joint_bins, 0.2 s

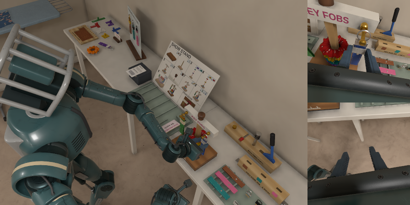R joints 84 52 -111 104 -111 37 20, 503 -180 872, 37 35 -86, 66 -75 -1, 50. L joints 67 -4 -83 63 3 -95 -85, 631 18 968, 76 46 -45, 51 -86 -1, 31. Torso joints 429. Base. Camera 351 -619 1932, 7 69 -72, 99 -10 -1

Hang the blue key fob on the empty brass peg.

128 128 128 128 128 128 128 116 127 128 128 127 128 129 128 0 128 128 128 128
